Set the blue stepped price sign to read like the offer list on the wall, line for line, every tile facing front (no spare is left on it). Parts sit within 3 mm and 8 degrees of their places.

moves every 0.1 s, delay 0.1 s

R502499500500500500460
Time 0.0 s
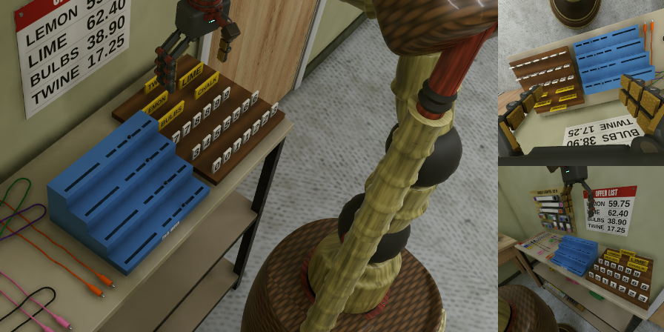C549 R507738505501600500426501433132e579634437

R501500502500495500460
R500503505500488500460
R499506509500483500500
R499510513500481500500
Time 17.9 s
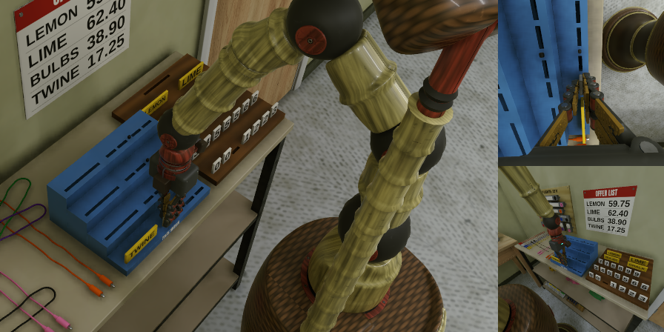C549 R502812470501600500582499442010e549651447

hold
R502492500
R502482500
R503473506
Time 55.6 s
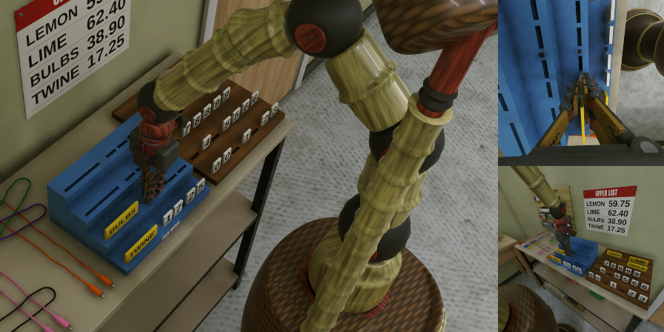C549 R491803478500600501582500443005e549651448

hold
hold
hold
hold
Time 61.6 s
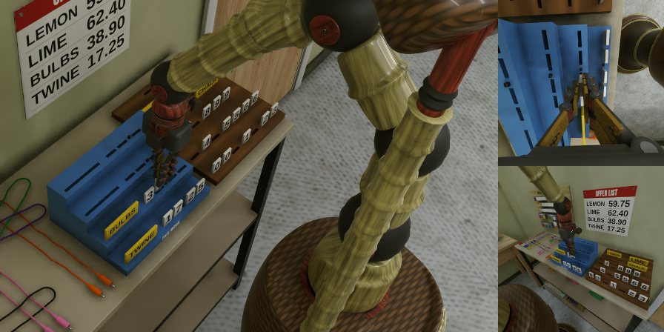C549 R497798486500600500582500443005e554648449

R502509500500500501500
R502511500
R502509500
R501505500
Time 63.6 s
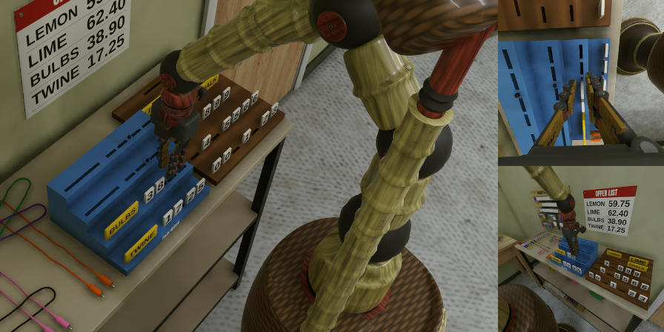C549 R501794494499600500582501443018e557647450

R524498554
R522501554
R522505553
R522507554
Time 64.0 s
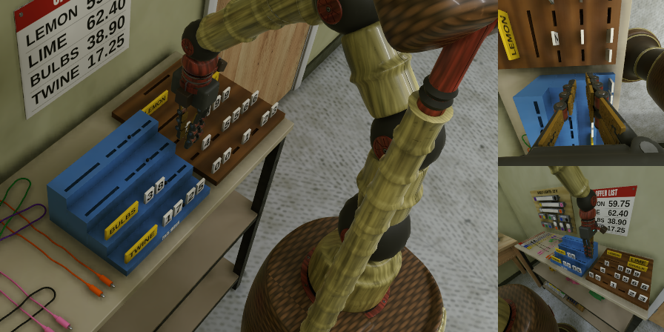C549 R510794516499600499582500443018e560649460

R522509554
R522510554
R521512553
R520512553
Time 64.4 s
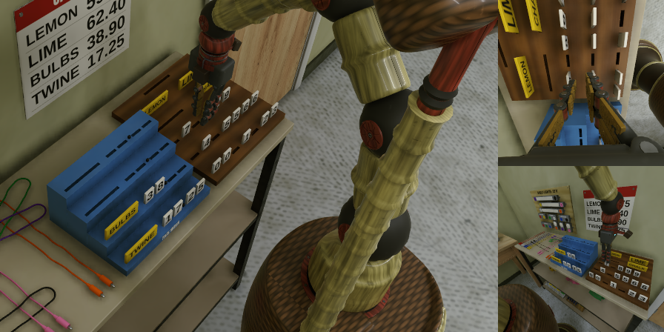C549 R518798539499600499582500443018e560655473

R519512551
R518511547501500499500
R514509535
R509506524
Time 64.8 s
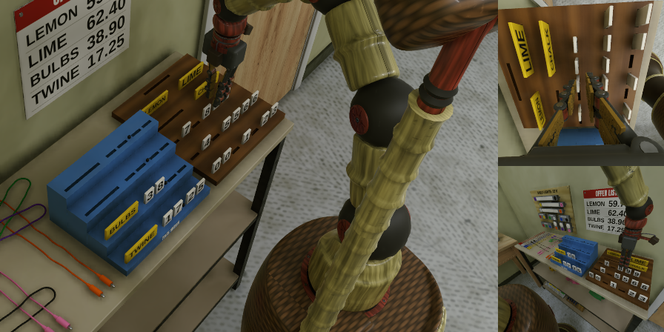C549 R526804560500600499582499443018e561663488

R504502511
hold
R500499499
hold
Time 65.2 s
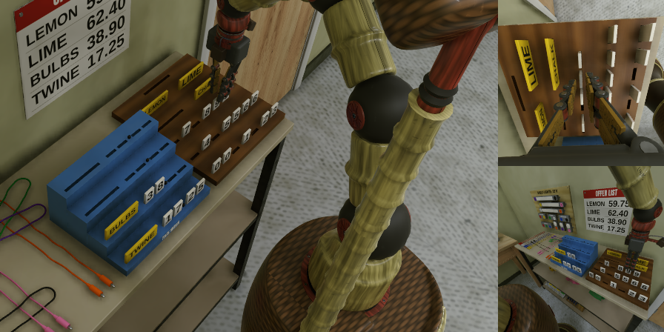C549 R528805564500600499582500443018e561666492

hold
hold
R500498498
hold
hold
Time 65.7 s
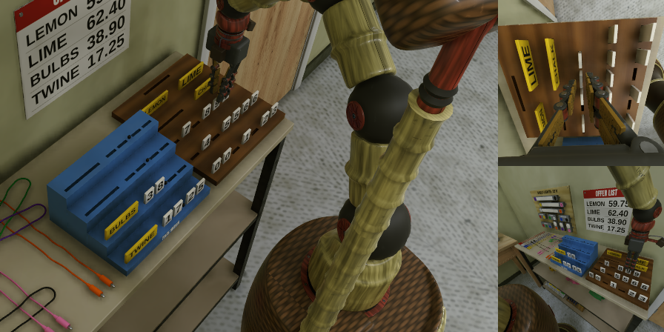C549 R527805564500600500582500443018e561666492

hold
R500512499
R500523499500500500482
R500521499
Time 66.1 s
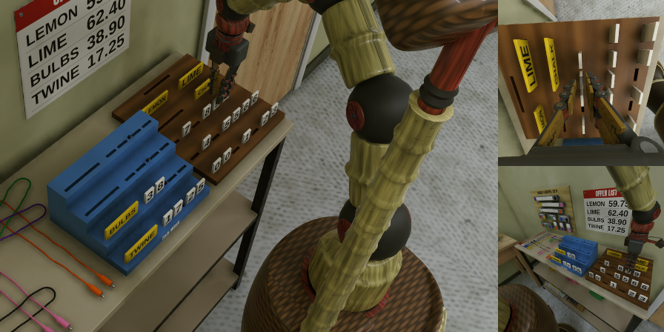C549 R527809564500600499582499443018e561667493

R499508500501500500500
R501501498
hold
hold
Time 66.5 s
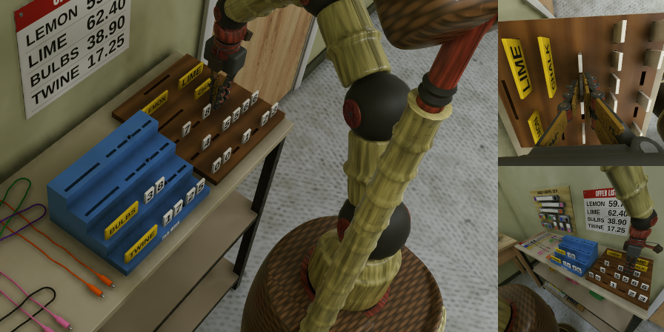C549 R527813564500600500582500443006e560670495

R500499499
hold
R500497499
R500489499
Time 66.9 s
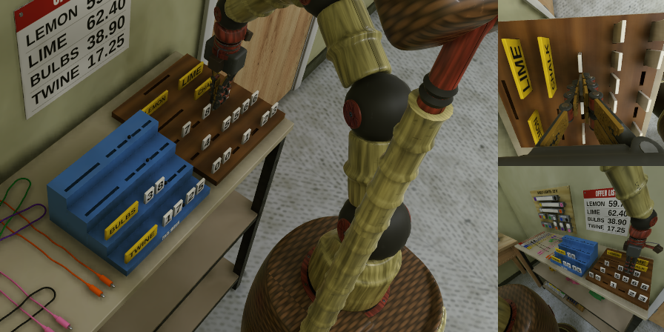C549 R527813564500600500582500443005e559670495

R501480497
R502476488
R502478477
R498481465
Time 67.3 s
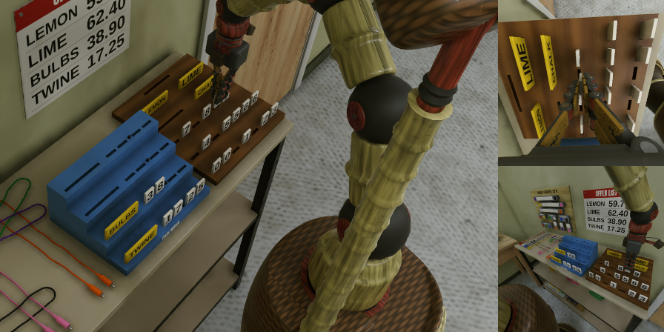C549 R528806561500600500582500443005e561666491

R493484457
R487486451
R483488448
R481490446
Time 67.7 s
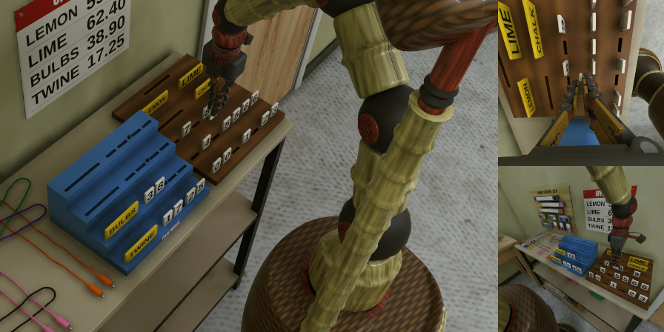C549 R524800543500600501582500443005e562657479

R480492445
R478493446
R477495447
R477497448
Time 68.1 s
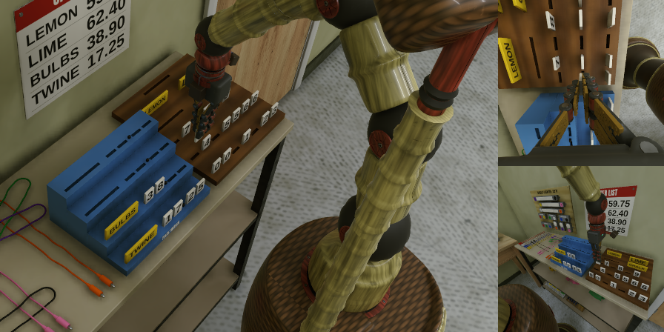C549 R515797521501600501582500443005e561651465

R478499450
R480500456
R482500463
R487500474
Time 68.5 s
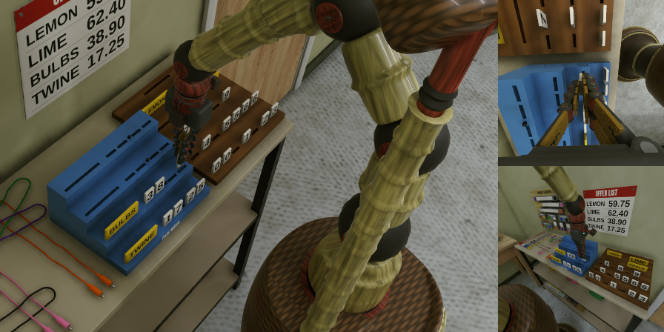C549 R506797501501600501582500443005e558649455

R492500483
R497500492499500501500
hold
hold
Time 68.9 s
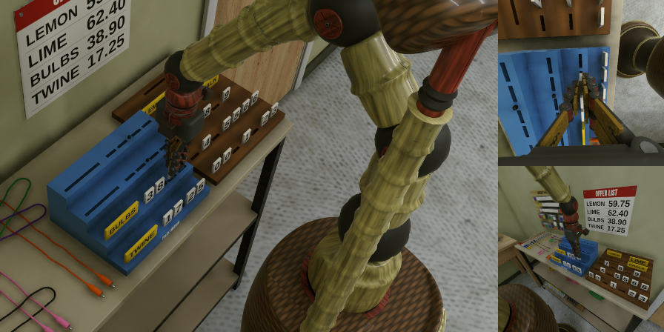C549 R503798495501600500582500443005e557648452

hold
hold
hold
R502498500
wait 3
R502502500
R502506500
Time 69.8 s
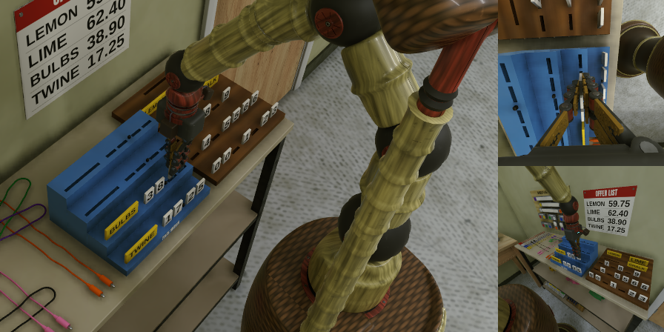C549 R503797495500600500582500443005e557648452

R502510500
R502511500
R502508500
R501504500
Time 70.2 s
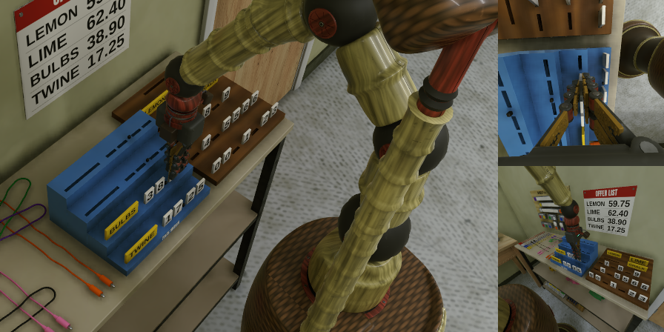C549 R503802495500600500582500443005e555650454

R501501500
hold
hold
R502499500500500501512
